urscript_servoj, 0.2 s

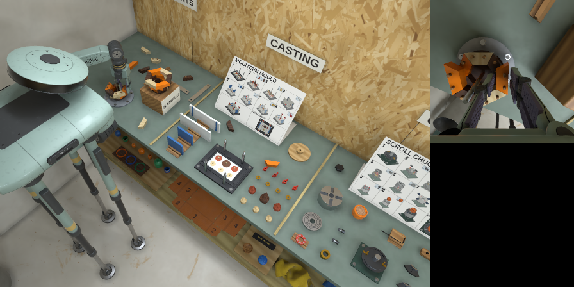R joints -100 106 70 127 65 95 -61, 520 187 79, 0 0 -100, 50 -87 0, 31. Torso joints 606. Base. Camera -208 -934 1318, 49 33 -81, 62 -78 5
servoj([-1.7527, 1.8582, 1.2224, 2.2166, 1.1285, 1.6607, -1.0575])
rq_move(189)
set_torso([0.606])
set_base([0.000, 0.000, 0.0000])

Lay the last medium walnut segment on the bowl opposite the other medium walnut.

servoj([-1.7533, 1.8607, 1.2165, 2.2135, 1.1237, 1.6639, -1.0566])
rq_move(176)
